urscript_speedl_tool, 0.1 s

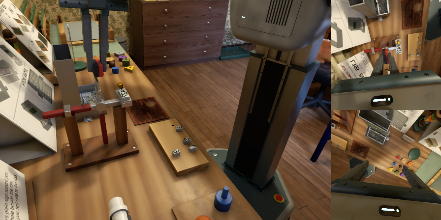R -226 105 866, 0 100 0, -66 0 75, 128. L -149 205 489, -7 99 -10, 92 10 39, 17. Base. Camera 452, 2 55 84, 100 -3 0

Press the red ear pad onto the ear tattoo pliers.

speedl(in_tool([0.000, 0.000, 0.000, 0.00, 0.00, 0.00]), a=5) # right
rq_move(0) # right
speedl(in_tool([-0.002, 0.001, 0.015, 0.00, 0.00, 0.00]), a=5) # left
rq_move(255) # left
set_base([0.000, 0.000, 0.00])
